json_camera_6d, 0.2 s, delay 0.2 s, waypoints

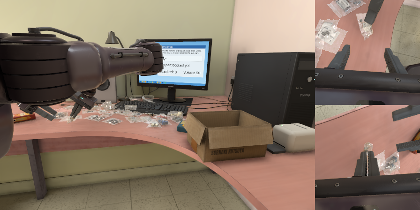R -392 43 824, -57 76 30, -82 -54 -18, 3. L -477 45 793, 68 59 44, 37 25 -90, 70. Camera 321, 1 -96 -26
{"right": {"position": [-0.392, 0.043, 0.824], "rotation": [-0.022, 0.350, -0.936, -0.821, -0.541, -0.183], "gripper": 0.003}, "left": {"position": [-0.477, 0.045, 0.793], "rotation": [0.640, -0.766, 0.052, 0.366, 0.245, -0.898], "gripper": 0.070}}

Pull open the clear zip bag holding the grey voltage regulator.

{"right": {"position": [-0.380, 0.071, 0.828], "rotation": [-0.177, 0.242, -0.954, -0.658, -0.750, -0.069], "gripper": 0.005}, "left": {"position": [-0.473, 0.048, 0.796], "rotation": [0.671, -0.739, 0.064, 0.358, 0.247, -0.900], "gripper": 0.070}}
